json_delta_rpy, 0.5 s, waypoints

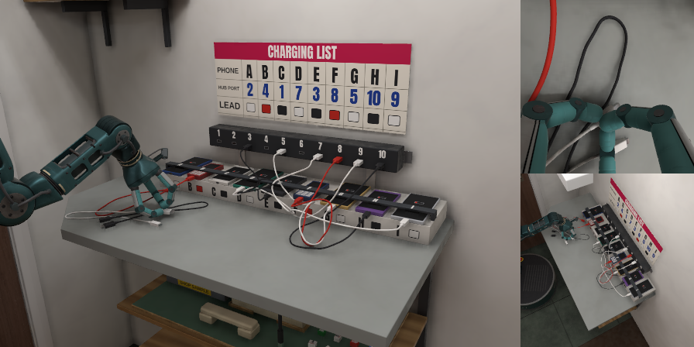R 484 71 17, 39 -31 -87, -20 -95 25, 6, tips 0 -15 137, 0 0 132, -17 10 138. Base. Camera 146 -1018 491, 46 82 -33, 87 -50 -3

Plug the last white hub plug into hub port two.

{"arm": {"position": {"x": 0.4, "y": 0.1, "z": -10.1}, "grip": 0.00, "thumb": {"thumb_x": 0.0, "thumb_y": 3.0, "thumb_z": -3.0}, "index": {"index_x": 5.0, "index_y": 3.0, "index_z": 2.0}, "middle": {"middle_x": 6.0, "middle_y": -3.0, "middle_z": -4.0}}}
